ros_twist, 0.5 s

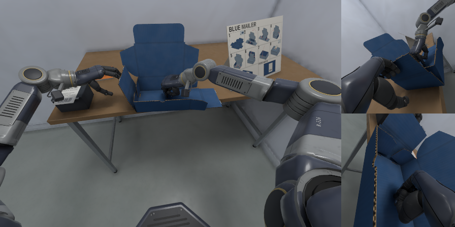R 609 -70 815, 23 9 -97, 50 84 20, 0, tips 21 44 81, 17 51 125, 6 44 74, -10 40 66, -22 39 60. L 599 153 902, 24 -55 -80, -32 73 -60, 61, tips 15 -9 124, 21 -85 125, 4 -85 125, -12 -85 122, -28 -88 109. Base. Head -8 48. Camera 109 -11 1239, 67 -10 -74, -14 -99 0

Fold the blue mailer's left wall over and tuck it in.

right_twist: {linear: {x: 0.000, y: 0.000, z: 0.000}, angular: {x: 0.00, y: 0.00, z: 0.00}}
right_gripper: {position: 0.000}
right_thumb: {thumb_x: 0.000, thumb_y: 0.000, thumb_z: 0.000}
right_index: {index_x: 0.000, index_y: 0.000, index_z: 0.000}
right_middle: {middle_x: 0.000, middle_y: 0.000, middle_z: 0.000}
right_ring: {ring_x: 0.000, ring_y: 0.000, ring_z: 0.000}
right_little: {little_x: 0.000, little_y: 0.000, little_z: 0.000}
left_twist: {linear: {x: 0.023, y: -0.107, z: -0.013}, angular: {x: -0.22, y: -0.06, z: -0.64}}
left_gripper: {position: 0.063}
left_thumb: {thumb_x: 0.000, thumb_y: -0.003, thumb_z: 0.000}
left_index: {index_x: -0.001, index_y: 0.002, index_z: 0.000}
left_middle: {middle_x: 0.000, middle_y: 0.000, middle_z: 0.000}
left_ring: {ring_x: 0.000, ring_y: 0.002, ring_z: 0.000}
left_little: {little_x: 0.000, little_y: -0.003, little_z: 0.000}
cmd_vel: {linear: {x: 0.000, y: 0.000}, angular: {z: 0.000}}
head: {pan: 0.00, tilt: 0.00}
